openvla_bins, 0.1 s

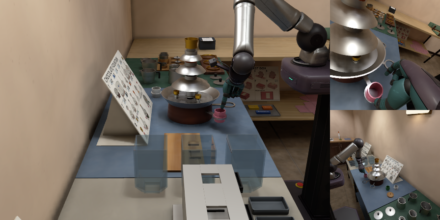R 234 -32 1426, -24 86 45, 25 -40 88, 42, tips 14 8 124, 15 86 125, 6 43 74, -10 40 66, -21 39 59. Base. Camera 642, -1 -92 -39

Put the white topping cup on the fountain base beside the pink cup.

132 111 135 128 127 126 118 128 128 128 128 128 128 128 128 128 128 128 128 128 128 128 128 128 128
